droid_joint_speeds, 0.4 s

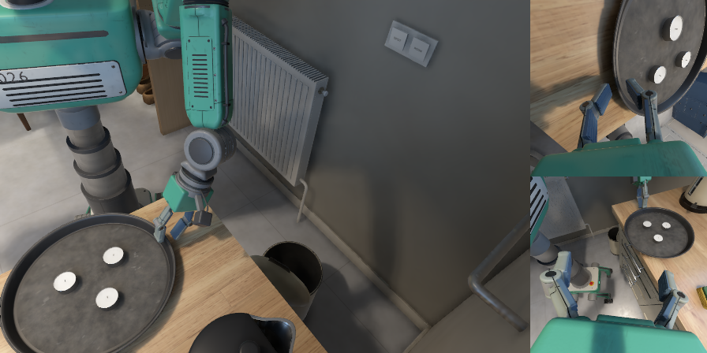R joints 151 69 36 129 -23 -45 130, 362 -209 1109, 2 84 -54, 97 -15 -20, 116. L joints 143 6 3 115 50 -29 152, 489 191 947, 16 -47 -87, 28 -82 50, 26. Torso joints 293. Base. Camera 902 218 1547, -63 26 -73, 30 95 8

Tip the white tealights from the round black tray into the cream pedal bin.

[0.00, 0.00, 0.00, 0.00, 0.00, 0.00, 0.00, 0.00, -0.06, 0.00, 0.04, -0.02, 0.03, 0.05, -0.02, 0.78, 0.000, 0.000, 0.000, 0.000]
